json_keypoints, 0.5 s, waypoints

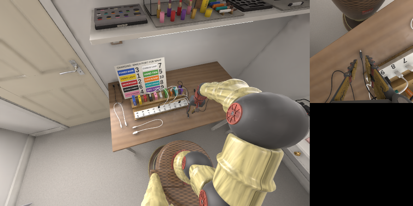R 413 -95 68, -1 0 -100, 23 97 0, 27. Base. Camera 41 191 821, 51 0 -86, 1 -100 0
{"arm": {"points": [414.4, -95.7, 188.0, 407.7, -118.0, 68.0, 418.6, -72.7, 68.0]}, "base": [0.0, 0.0, 0.000]}

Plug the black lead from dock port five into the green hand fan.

{"arm": {"points": [414.1, -98.0, 137.4, 409.2, -120.6, 17.4, 417.4, -74.7, 17.4]}}
